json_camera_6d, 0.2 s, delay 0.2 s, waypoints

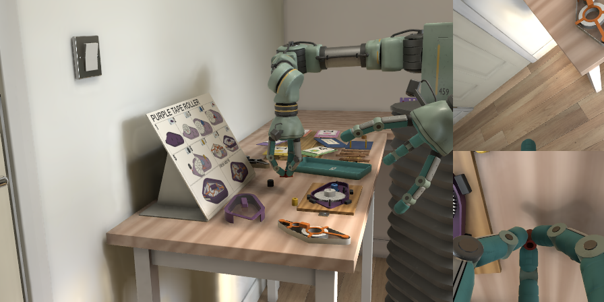R 161 52 1387, 4 97 23, -59 -16 79, 7, tips 0 -10 146, 11 6 146, -11 6 146. L 262 26 887, -68 57 46, 48 -14 87, 142, tips 0 82 147, 71 -41 147, -71 -41 147. Base. Camera 441, -4 -97 -23
{"right": {"position": [0.161, 0.052, 1.387], "rotation": [-0.808, 0.164, -0.566, -0.588, -0.164, 0.792], "gripper": 0.007, "thumb": [0.000, -0.010, 0.146], "index": [0.011, 0.006, 0.146], "middle": [-0.011, 0.006, 0.146]}, "left": {"position": [0.262, 0.026, 0.887], "rotation": [-0.561, -0.808, 0.180, 0.475, -0.136, 0.869], "gripper": 0.142, "thumb": [0.000, 0.082, 0.147], "index": [0.071, -0.041, 0.147], "middle": [-0.071, -0.041, 0.147]}, "base": [0.000, 0.000, 0.000]}

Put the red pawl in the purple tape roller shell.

{"right": {"position": [0.196, 0.050, 1.375], "rotation": [-0.992, 0.064, -0.108, -0.120, -0.224, 0.967], "gripper": 0.000, "thumb": [0.000, -0.002, 0.142], "index": [0.000, 0.002, 0.141], "middle": [0.000, 0.000, 0.140]}, "left": {"position": [0.262, 0.026, 0.887], "rotation": [-0.559, -0.810, 0.178, 0.471, -0.133, 0.872], "gripper": 0.142, "thumb": [0.000, 0.082, 0.147], "index": [0.071, -0.041, 0.147], "middle": [-0.071, -0.041, 0.147]}, "base": [0.000, 0.000, 0.000]}
